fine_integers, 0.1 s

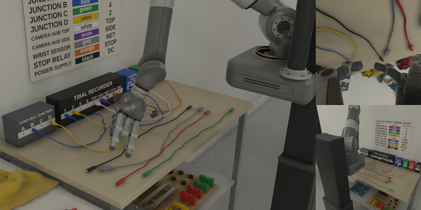R 465 354 77, 28 41 -86, -76 64 6, 28, tips 0 -27 158, 30 123 159, 0 25 160, -30 125 157. Base. Camera -388 1323 761, 52 -76 -40, -82 -58 3
46512,35375,7708,-11052,24269,3705,2806,0,-2671,15808,3034,12304,15852,0,2464,15968,-3034,12479,15679,0,0,0

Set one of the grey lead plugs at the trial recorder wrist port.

43131,38624,6688,-12361,23822,4101,2849,0,-2658,15813,3034,12583,15576,0,2475,15959,-3034,12507,15653,10,0,1
